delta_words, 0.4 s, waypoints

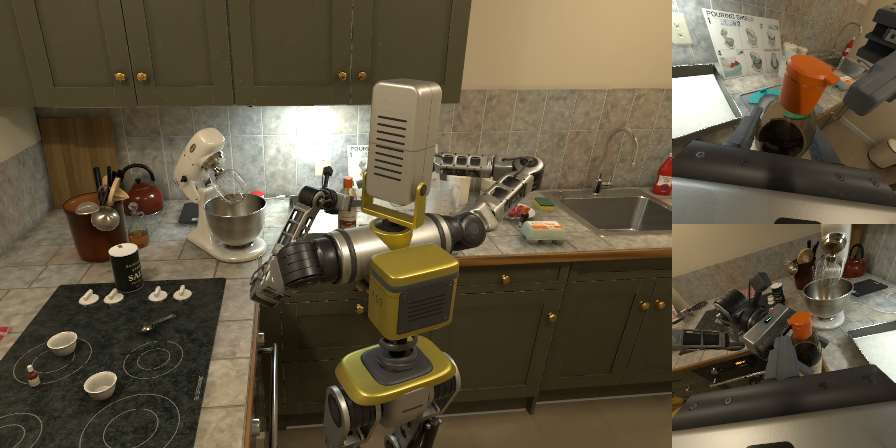R 82 505 1385, -94 34 -3, -3 0 100, 0. L 54 578 1429, 57 34 75, 80 0 -61, 59. Base. Camera 842, 0 42 91, 100 -1 0

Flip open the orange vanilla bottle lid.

R left 25 down 3 away 3 tipaway 0 L up 1 tipaway 0 close 10 B500500500
